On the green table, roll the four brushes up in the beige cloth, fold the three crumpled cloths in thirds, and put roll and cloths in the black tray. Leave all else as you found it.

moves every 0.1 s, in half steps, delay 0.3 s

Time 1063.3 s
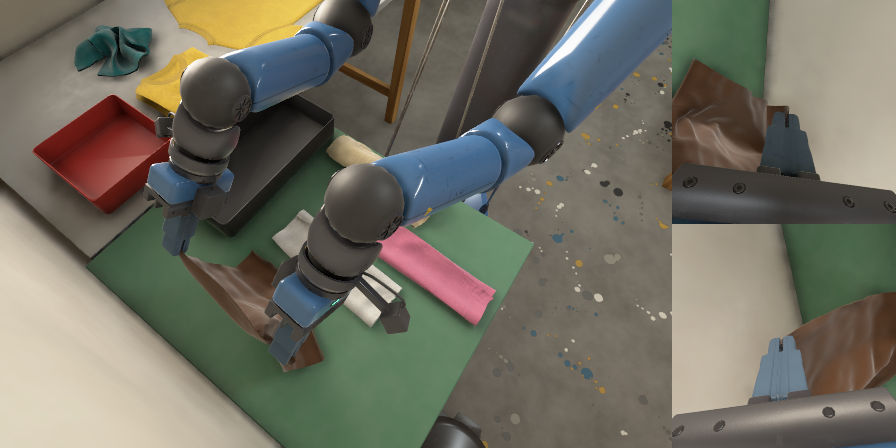C563 R442626307461580454552560560002e501604401 L483626272461580454448440439002e565603346

hold
hold
hold
hold
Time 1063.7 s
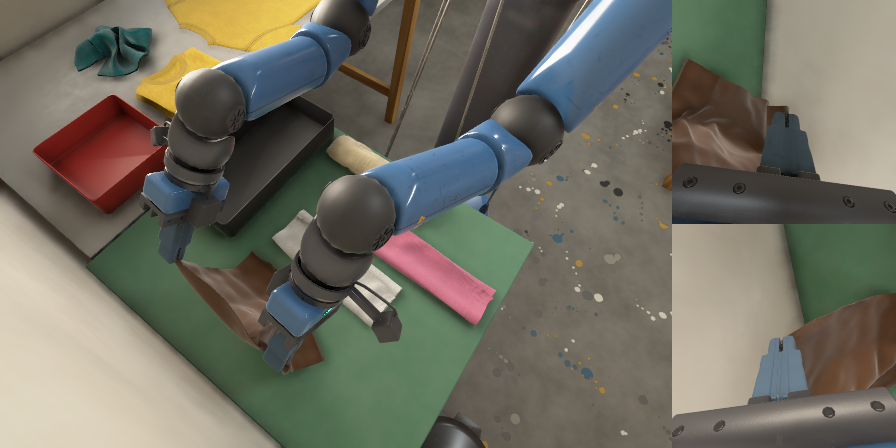C563 R441627306461580454552560560002e500603401 L482627271461580454448440439002e565603346

hold
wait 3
R506492506500500500504 L506492506498500501504
R509484511 L509484511
R514476517499500503500 L514476517497500502500
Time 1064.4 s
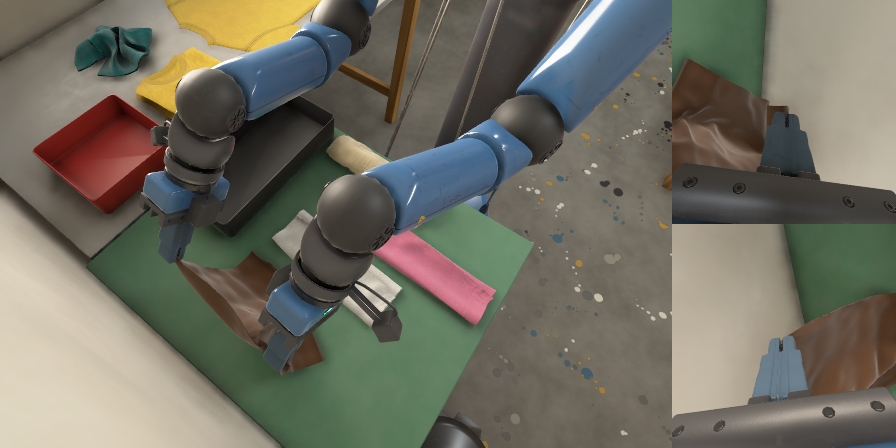C563 R441627306461580454552560560002e500603401 L482627272461580454448440439002e565603346

R518472521 L517472520497500502500
R521470525497498502500 L521470525496500505500
R521466525 L522466527496500505500
R522468527498500501500 L523468525495500503500
